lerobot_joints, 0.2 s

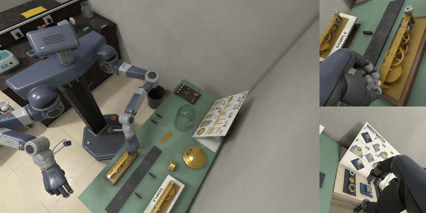R joints 105 96 -80 125 53 -53 49, 435 -421 259, 34 -21 -91, 89 -22 39, 34, tips 14 22 124, 24 71 125, 6 71 125, -10 40 66, -21 39 59. L joints 12 86 -98 88 60 -55 48, 500 -85 92, -1 1 -100, -78 62 1, 13, tips 15 -34 124, 23 -62 125, 6 -61 125, -10 -41 57, -21 -40 52. Torso joints 539. Base. Camera 774 -260 1108, -27 46 -85, 80 59 7
{"right_j1.pos": 104.9, "right_j2.pos": 95.5, "right_j3.pos": -80.1, "right_j4.pos": 125.5, "right_j5.pos": 53.5, "right_j6.pos": -53.0, "right_j7.pos": 49.3, "right_grip.pos": 35, "right_thumb_x.pos": 14.5, "right_thumb_y.pos": 22.4, "right_thumb_z.pos": 124.0, "right_index_x.pos": 23.7, "right_index_y.pos": 71.3, "right_index_z.pos": 125.3, "right_middle_x.pos": 6.1, "right_middle_y.pos": 71.3, "right_middle_z.pos": 124.8, "right_ring_x.pos": -10.1, "right_ring_y.pos": 39.9, "right_ring_z.pos": 66.0, "right_little_x.pos": -21.2, "right_little_y.pos": 39.2, "right_little_z.pos": 59.3, "left_j1.pos": 11.7, "left_j2.pos": 86.2, "left_j3.pos": -98.1, "left_j4.pos": 87.8, "left_j5.pos": 59.6, "left_j6.pos": -54.7, "left_j7.pos": 48.3, "left_grip.pos": 13, "left_thumb_x.pos": 14.9, "left_thumb_y.pos": -33.7, "left_thumb_z.pos": 123.8, "left_index_x.pos": 23.2, "left_index_y.pos": -61.8, "left_index_z.pos": 125.0, "left_middle_x.pos": 6.5, "left_middle_y.pos": -61.3, "left_middle_z.pos": 124.7, "left_ring_x.pos": -10.2, "left_ring_y.pos": -41.3, "left_ring_z.pos": 57.3, "left_little_x.pos": -21.3, "left_little_y.pos": -40.2, "left_little_z.pos": 52.0, "t1.pos": 539.4, "forward.pos": 0.0, "left.pos": 0.0, "turn_left.pos": 0.0}

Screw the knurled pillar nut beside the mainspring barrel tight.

{"right_j1.pos": 105.0, "right_j2.pos": 96.2, "right_j3.pos": -79.3, "right_j4.pos": 125.3, "right_j5.pos": 54.7, "right_j6.pos": -53.0, "right_j7.pos": 49.0, "right_grip.pos": 35, "right_thumb_x.pos": 14.2, "right_thumb_y.pos": 22.2, "right_thumb_z.pos": 124.1, "right_index_x.pos": 24.0, "right_index_y.pos": 71.2, "right_index_z.pos": 125.4, "right_middle_x.pos": 6.2, "right_middle_y.pos": 71.4, "right_middle_z.pos": 124.8, "right_ring_x.pos": -10.2, "right_ring_y.pos": 40.0, "right_ring_z.pos": 65.9, "right_little_x.pos": -21.0, "right_little_y.pos": 39.1, "right_little_z.pos": 59.4, "left_j1.pos": 14.4, "left_j2.pos": 86.4, "left_j3.pos": -97.2, "left_j4.pos": 83.8, "left_j5.pos": 76.9, "left_j6.pos": -46.7, "left_j7.pos": 17.2, "left_grip.pos": 0, "left_thumb_x.pos": 16.1, "left_thumb_y.pos": -45.6, "left_thumb_z.pos": 120.2, "left_index_x.pos": 22.3, "left_index_y.pos": -56.3, "left_index_z.pos": 123.6, "left_middle_x.pos": 6.3, "left_middle_y.pos": -56.8, "left_middle_z.pos": 123.1, "left_ring_x.pos": -10.2, "left_ring_y.pos": -41.9, "left_ring_z.pos": 56.4, "left_little_x.pos": -20.9, "left_little_y.pos": -40.4, "left_little_z.pos": 51.7, "t1.pos": 534.0, "forward.pos": 0.1, "left.pos": 0.1, "turn_left.pos": 0.0}
